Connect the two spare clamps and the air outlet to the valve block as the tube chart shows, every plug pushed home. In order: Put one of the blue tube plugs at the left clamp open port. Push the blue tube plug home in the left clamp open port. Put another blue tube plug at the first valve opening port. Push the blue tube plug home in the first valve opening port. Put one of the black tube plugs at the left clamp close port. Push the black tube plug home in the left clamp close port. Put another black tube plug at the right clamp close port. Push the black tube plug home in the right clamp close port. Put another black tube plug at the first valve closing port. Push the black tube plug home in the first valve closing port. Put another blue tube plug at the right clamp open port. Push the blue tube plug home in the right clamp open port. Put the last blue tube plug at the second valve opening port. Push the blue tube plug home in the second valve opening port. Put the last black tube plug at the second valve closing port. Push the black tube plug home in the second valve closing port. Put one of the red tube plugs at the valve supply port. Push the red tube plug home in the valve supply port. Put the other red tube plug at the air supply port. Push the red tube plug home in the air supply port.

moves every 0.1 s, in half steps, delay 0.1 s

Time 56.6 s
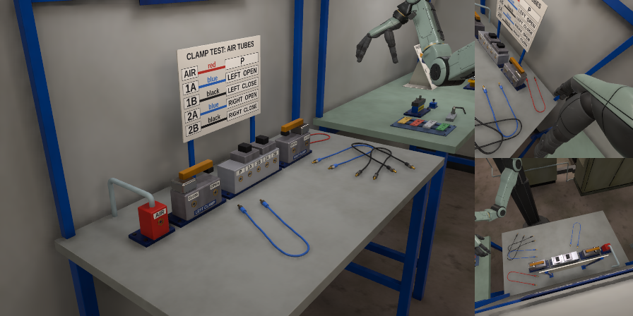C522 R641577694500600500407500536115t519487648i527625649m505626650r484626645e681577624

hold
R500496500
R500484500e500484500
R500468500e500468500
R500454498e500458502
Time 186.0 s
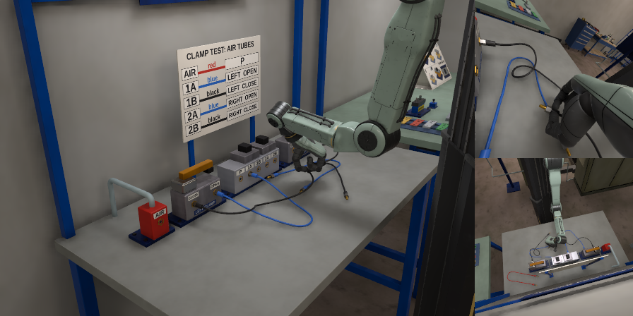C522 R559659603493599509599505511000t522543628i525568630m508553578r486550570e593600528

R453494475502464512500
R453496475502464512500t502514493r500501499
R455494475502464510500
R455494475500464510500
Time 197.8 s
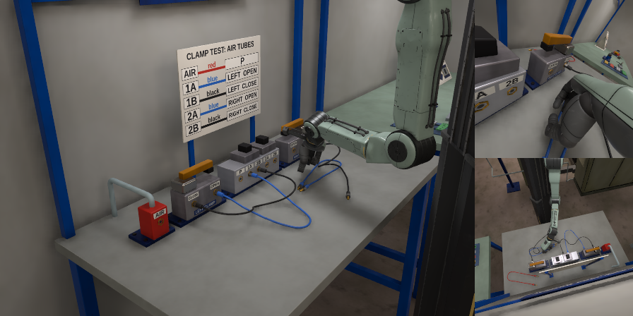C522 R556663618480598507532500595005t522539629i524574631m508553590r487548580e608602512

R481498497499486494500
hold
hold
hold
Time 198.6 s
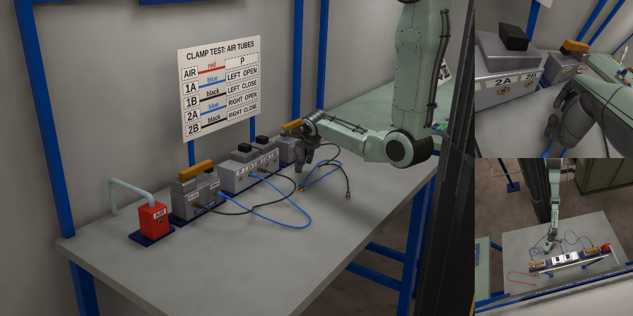C522 R553663616486599502511500599008t522537628i523576631m508553590r487548580e608602512

R524502488500464502500
R523500490500462500500
R523502490500462500500
R523502490500462500500
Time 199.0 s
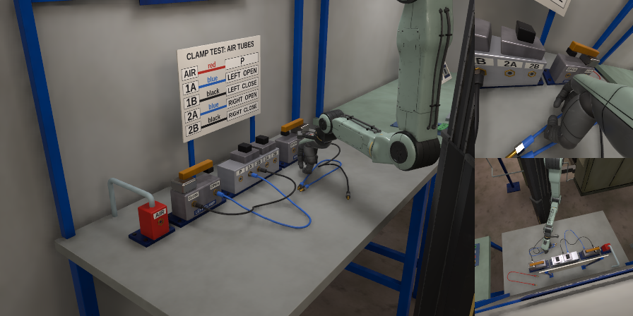C522 R558663613485599498484500599010t522535628i523577631m508553590r487548580e609601507

R523502490500462500500
R523504490500462500500
R521506490500464500500
R521506490500464498500
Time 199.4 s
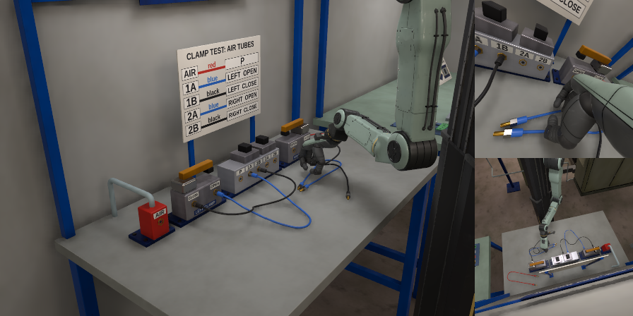C522 R563663611486599494456500590010t522535628i523577631m508553590r487548580e607601506

R521508490500462498500
R519512491500464500500
R517516491498472500500
R513522494498480498500
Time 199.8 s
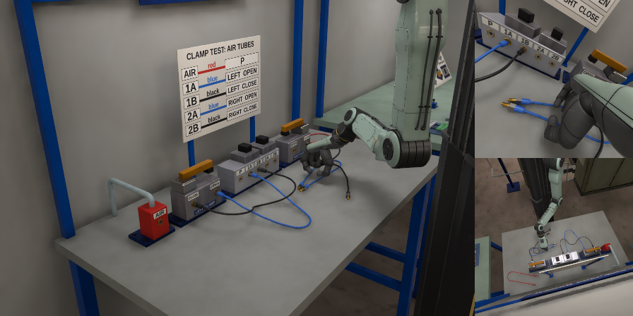C522 R568665609489599491432499574010t522535628i523577631m508553590r487548580e606601510

R508526497
R504524497500496500500
R507516493500496500500
R512504486500494500500
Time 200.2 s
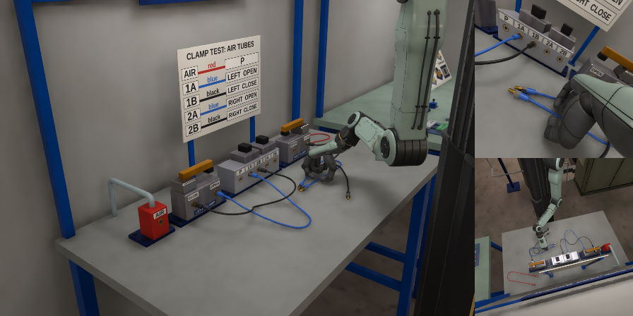C522 R570671608490599489426500567010t522535628i523577631m508553590r487548580e605602513

R517500481500490500500
R521500478500488500500
R523500478500488500500
R520500476500488500500
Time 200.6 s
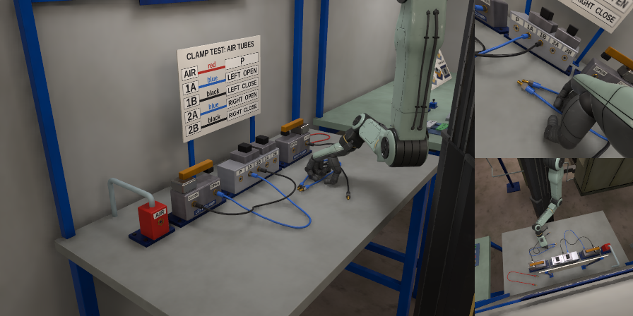C522 R573671604491599489421500561010t522535628i523577631m508553590r487548580e605602511

R517500479498490500500
R512498486498492498500
R505486493
R499474494500498500500
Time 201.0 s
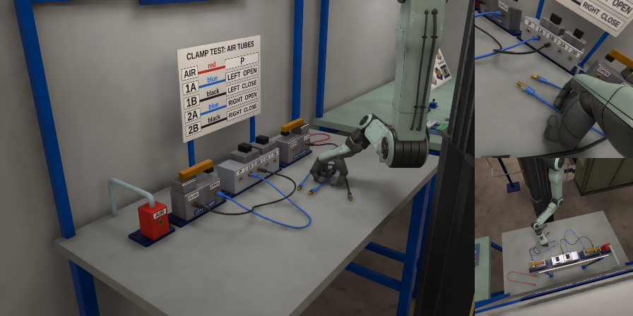C522 R577671600491599488417500555010t522535628i523577631m508553590r487548580e605601509

R490468477500492500500
R481468457500486500500
R477478445500484500500
R479488445498486500500
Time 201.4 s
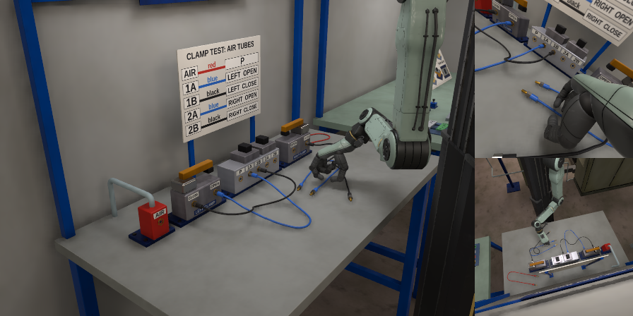C522 R575664594492599488413500550010t522535628i523577631m508553590r487548580e605601505

R484496454498488500500
R489498469500490500500
R493500485
hold
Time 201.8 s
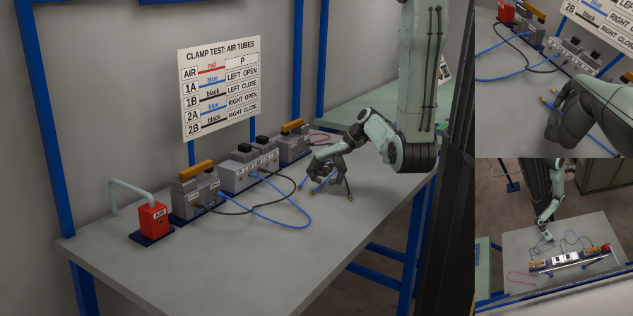C522 R571663584494599487409500541010t522535628i523577631m508553590r487548580e605600498

hold
hold
R489496508t500501500
R477494518
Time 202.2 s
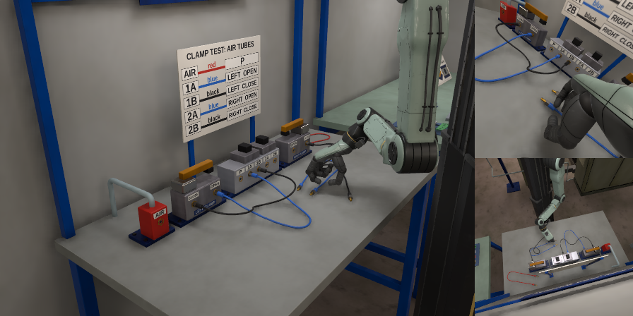C522 R571663584494599487409500541010t522535628i523577631m508553590r487548580e605600498

R464492528
R454490538
R450492539
R455496536
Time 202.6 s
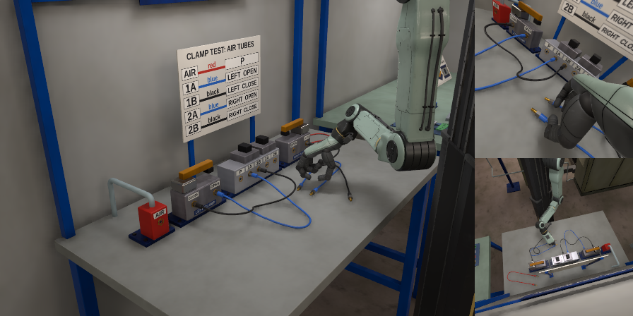C522 R562661591494599486409501541009t522536628i523577631m508553590r487548580e606601504

R470506525
R482514513500500502500
R492510503
hold
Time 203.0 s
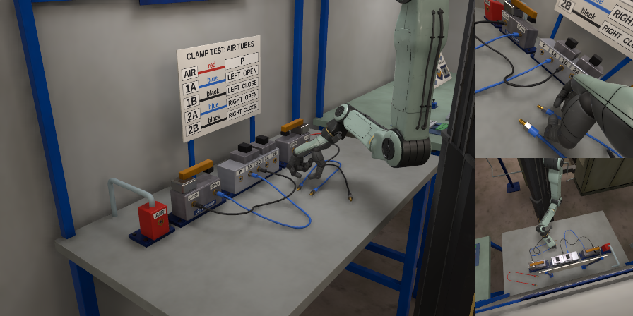C522 R556663595494599486409500541009t522536628i523577631m508553590r487548580e606602511

R500500502
hold
R498502500
R492512501
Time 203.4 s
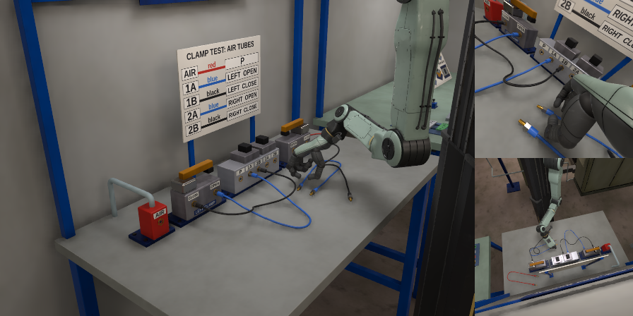C522 R556663596494599486409500541009t522536628i523577631m508553590r487548580e606602512

R487524504500498500500
R487530504
R490532504
R496526501
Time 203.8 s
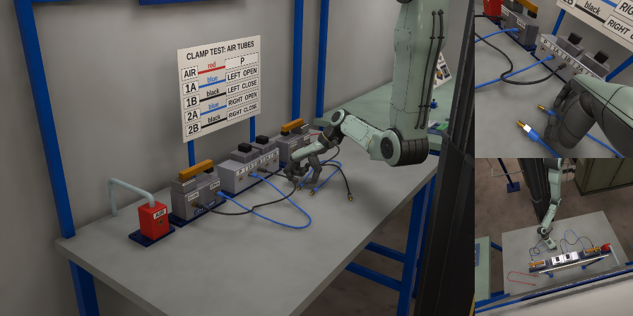C522 R553668596494599486408500540009t522536628i523577631m508553590r487548580e606602514

R500518500
R500510498
hold
hold
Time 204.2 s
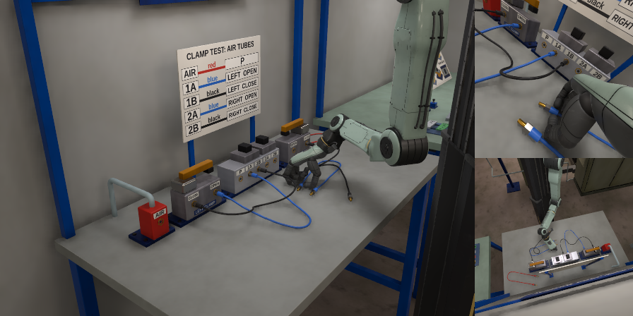C522 R553671597494599486408500540009t522536628i524577630m508553590r487548580e606602514

hold
hold
Rt501499501
hold
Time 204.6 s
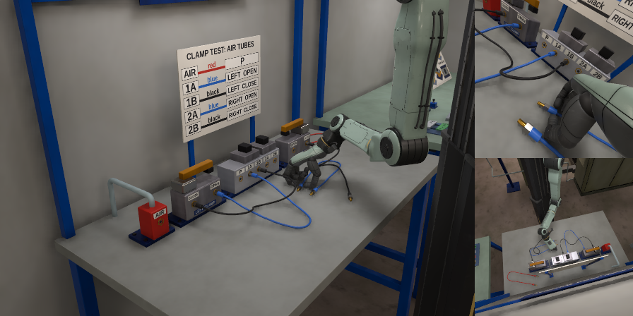C522 R553671597494599486408500540009t522537628i524577630m508553590r487548580e606602514

hold
hold
hold
Rt500502500i500497500
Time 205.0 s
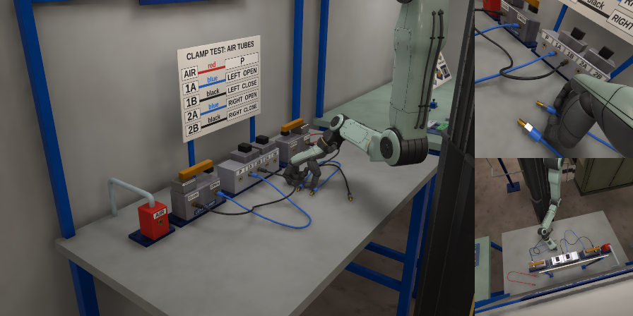C522 R553671597494599486408500540009t522537628i524577630m508553590r487548580e606602514

Rt500504500i501495500
hold
R502502500i501496500
Ri500496501
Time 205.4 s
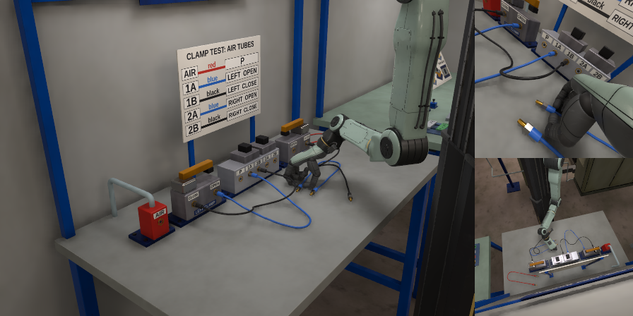C522 R553672596494599486408500540003t523540628i525572630m508553590r487548580e606602514

Ri500496501
Ri500499499
Rt501506497i501494496m500500497r500500497
Rt501512494i502489493m500499496r500500496
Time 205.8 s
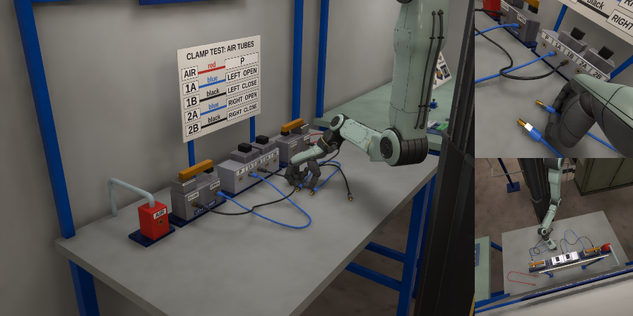C522 R553671597494599486408500540002t523540628i525570630m508553590r487548580e606602514

Rt501514493i502488493
R498492500t501511496i502490496m500500496r500500496
R498478500t501505498i501495499m500500496
R500470500500504500500t501505498m500500496r500500497
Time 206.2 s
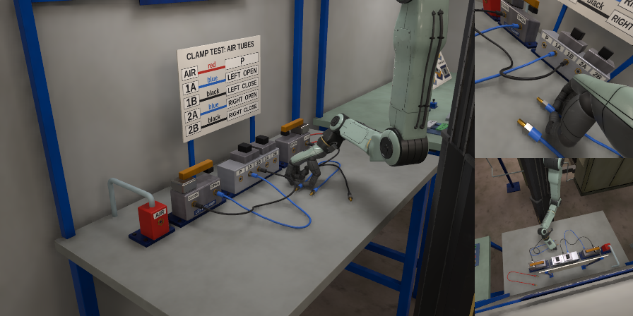C522 R553670597494599486408500540000t522543627i525567629m508552584r487548575e606602514

R502466502500512498500t501506498i501494498m500500496r500501497
R505464505500522498500m500500496r500501497
R506464511498532498500t500508497i501493497m500500496r500501497
R509464517498536498500t501510496i502491496r500501497
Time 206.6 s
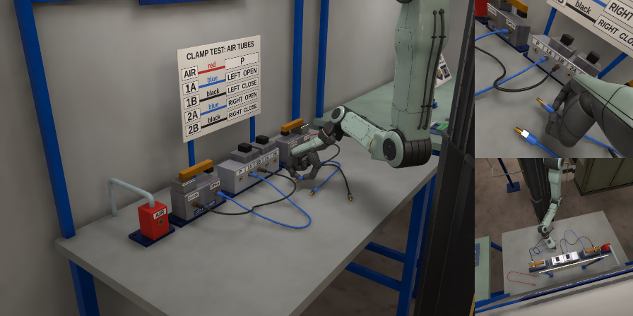C522 R554663598493599487414501551000t523543628i525567630m508552579r487549571e606602511

R510468523500536498500t501511495i502490495m500501498
R511472527500538498500t502513494i502488494r500501498
R513476530498538498500t502515493i502486493m500502499r500502499
R513480532498536498500t502516492i502485492m500501499
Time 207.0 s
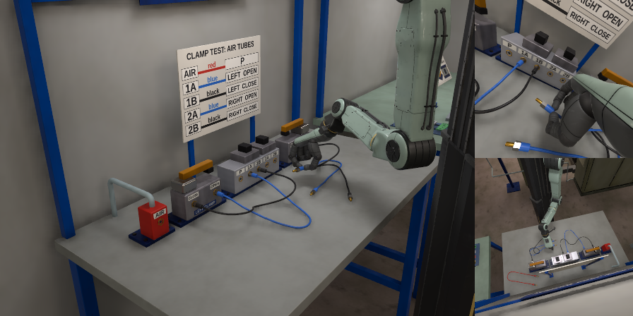C522 R556656603491599488433503574000t523543629i526566630m508553577r486551568e607601508

R514484534499536496500
R516488536499538496500t502517491i503485492
R516492538498538498500
R514496538498536498500
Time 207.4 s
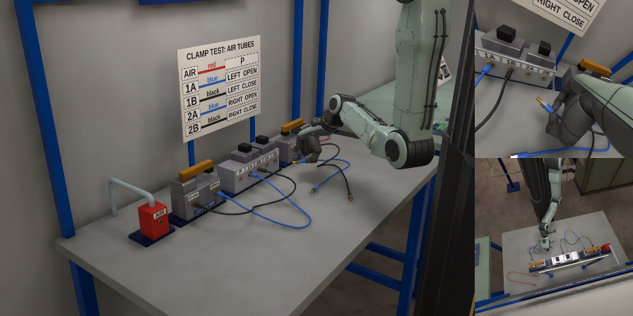C522 R559653611489599489457505590000t522543629i525565630m508554576r487552568e607601509

R514498536500536498500
R516498536500538498500
R516500536498538498500t502516491i503486492
R516502536498538498500t502514493i502488494
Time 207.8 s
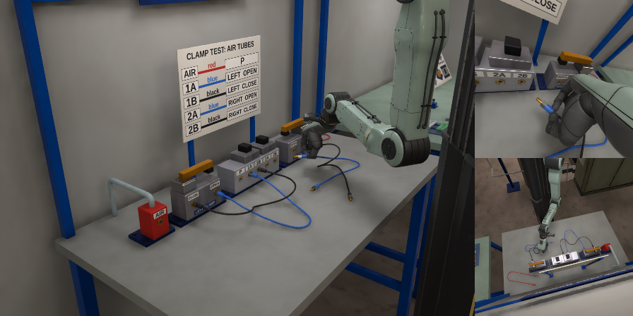C522 R563652619486599491485507599000t522543629i525565630m508554576r486552568e606602513

R514504536498536498500t502515492i503487493
R514506538498536498500t501514493i502489494
R514506536498538498500t501513493r500500499
R514508536498538500500t501514493
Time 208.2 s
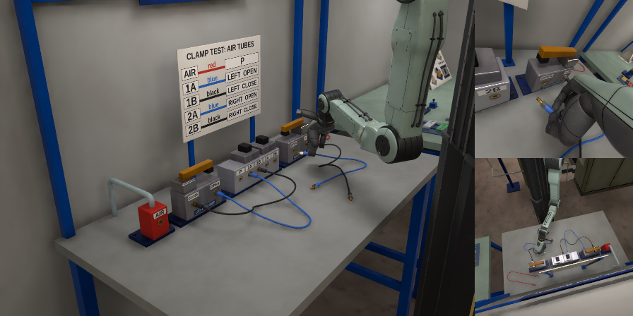C522 R566653628484599493513509599000t522543629i525565630m508554576r486552568e604602519

R514510536500536500500t502516492i503487493
R513510532500534498500t502517491i503486492
R513508528498532498500t502518490i503485491r500500501
R510506521498522500500t502516491i503486492
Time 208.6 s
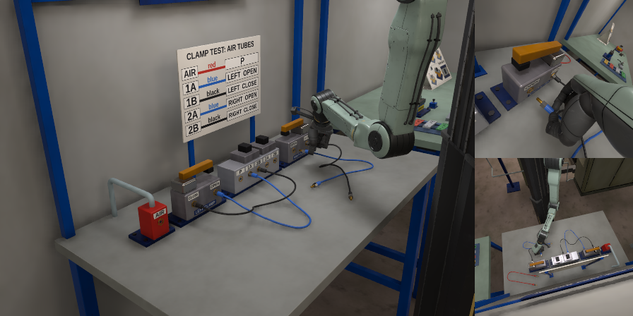C522 R569656635483598496540511591000t522543630i525565630m508554576r487552567e601601527

R504502510500510500500t502514492i503488493
Rt501510495i501492496m500500499r500500499
Rt501509495
hold
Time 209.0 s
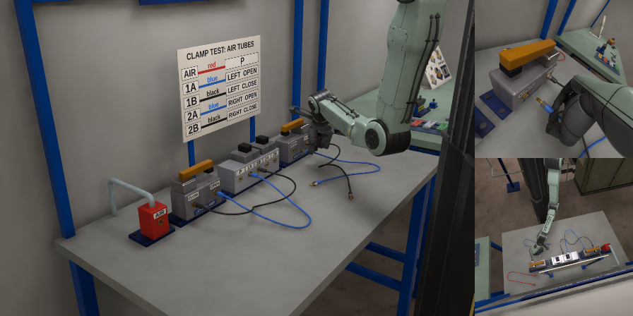C522 R570656637482598497546511588000t522543630i525565631m508554575r487552567e600601530

R494500501
R484504503
R480506503
R478506502
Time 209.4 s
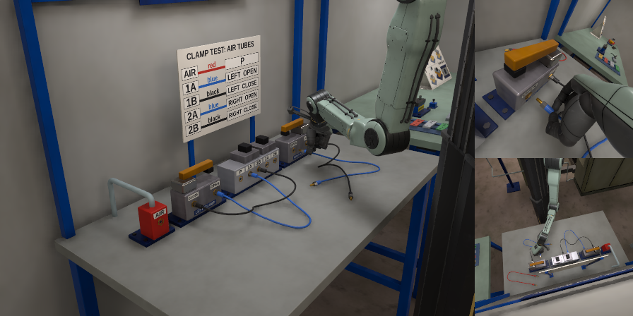C522 R567657638482598497546511588000t522543630i525565631m508554575r487552566e600601531

R484504501
hold
hold
hold
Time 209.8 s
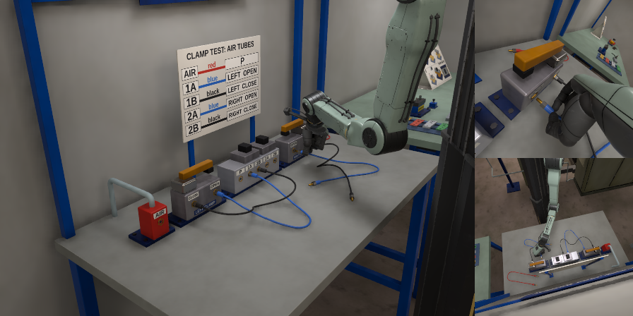C522 R565657638482598497546511588000t522543630i525565631m508554575r487552566e599600532

R495502507506498501500
R492504512512496500500
R489502510508496499500
R489500508
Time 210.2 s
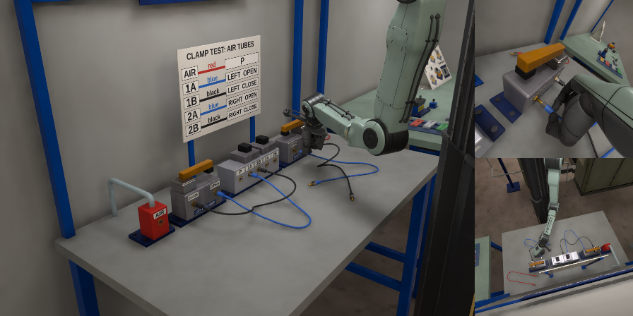C522 R564658640482598501544507589000t522543630i525565631m508554575r487552566e599600531

R489498510
R489498510
R491498508t502512494i502491495m500500501r500500501
Rt502513493i502490494
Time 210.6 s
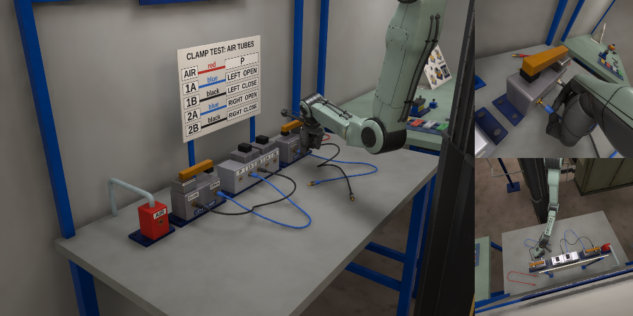C522 R562658641483599501544506589000t521542630i525565631m508554575r487552566e598600533

Rt502515492i502488493
Rt503516491i503487492
Rt503517491i503486492
R498500500t502513493i502491494m500499503r500498503
R500502500500502502500t501505497i500499498m500499507r500497508
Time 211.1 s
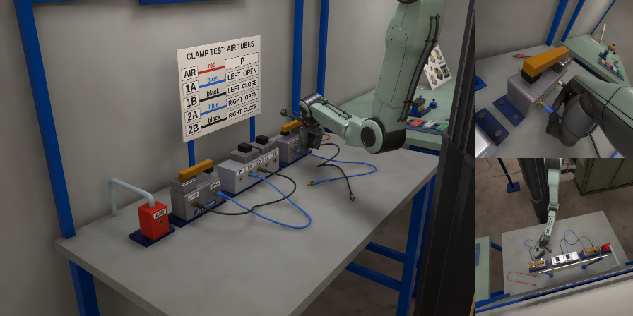C522 R562658642483598502544506590000t522543630i525565630m508554576r487552567e598600533

R503502495500516502500t500499499i499505500m500497510r500499508
R505504493498530502500i499506500m500500505r500498508
R505506491496534503500t500498499i499505500m500498505r500499506
R505506491496532503500m499500503
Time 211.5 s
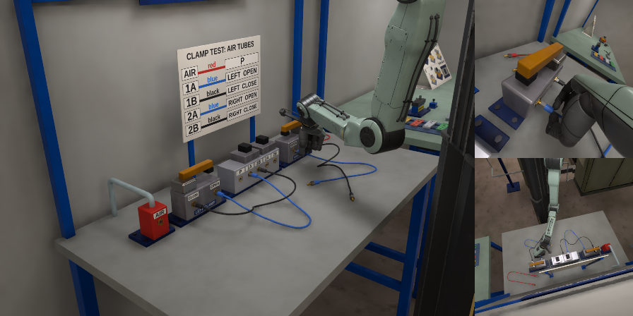C522 R562659641481598504557508582000t522542629i524571630m508552585r487549577e597600533

R503504493498520502500t501500500i500500501r500500501
R500500498500508500500i500499500m500501502
Ri500499500m500501502
hold
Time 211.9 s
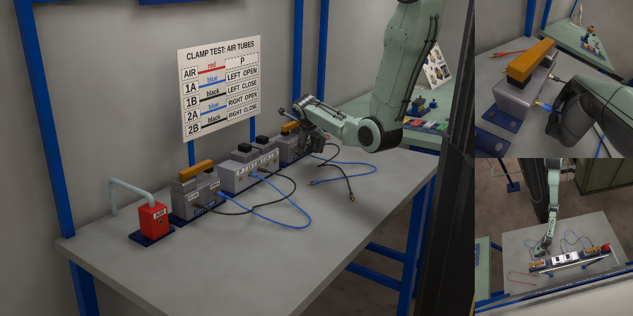C522 R562659640480598506567509574001t523542628i524572631m508551588r487548580e596600534

Rt499501500i500498500
Rt500504500i501495500
hold
Rt500504500i501495500
R498500500t500504500i501495500
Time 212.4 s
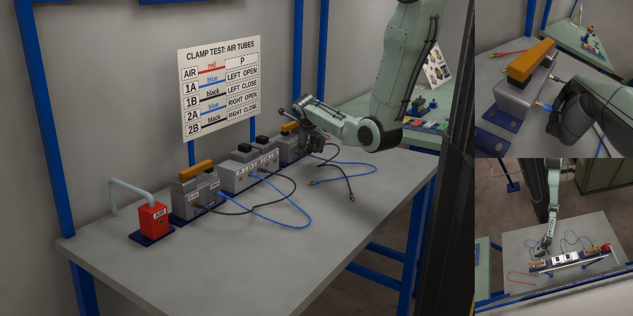C522 R563659640481598506567509574000t523544629i525568631m508552589r487548580e596600535

Ri500494500
Rt500500499i500498499
Rt501509495i502490494m500500498r500500498
Rt503518490i504483489m500500496r500500496
